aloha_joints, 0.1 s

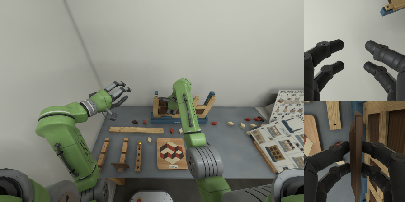R joints -7 -9 93 34 49 -127 56, 574 -117 283, 26 11 -96, 97 -5 25, 7, tips 18 -11 146, 18 13 146, -18 12 146, -18 -11 145. L joints 19 -27 67 118 86 -108 -3, 482 126 520, 80 -55 -23, 1 40 -92, 29, tips 18 23 147, 18 -23 147, -18 -23 147, -18 23 147. Torso joints 839. Base. Head 0 45. Camera 114 0 829, 71 0 -71, 0 -100 0
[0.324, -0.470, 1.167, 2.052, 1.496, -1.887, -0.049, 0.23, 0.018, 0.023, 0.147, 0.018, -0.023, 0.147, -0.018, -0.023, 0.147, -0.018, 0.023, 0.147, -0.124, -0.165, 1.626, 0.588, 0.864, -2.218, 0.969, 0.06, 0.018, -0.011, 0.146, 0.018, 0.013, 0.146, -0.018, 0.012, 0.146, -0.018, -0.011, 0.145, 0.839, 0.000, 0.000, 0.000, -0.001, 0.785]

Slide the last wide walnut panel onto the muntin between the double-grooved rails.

[0.323, -0.471, 1.167, 2.053, 1.495, -1.887, -0.049, 0.23, 0.018, 0.023, 0.147, 0.018, -0.023, 0.147, -0.018, -0.024, 0.147, -0.018, 0.024, 0.147, -0.036, -0.080, 1.627, 0.551, 0.896, -2.257, 0.898, 0.00, 0.018, 0.005, 0.139, 0.018, -0.009, 0.135, -0.018, -0.008, 0.135, -0.018, 0.009, 0.135, 0.839, 0.000, 0.000, 0.000, 0.000, 0.785]
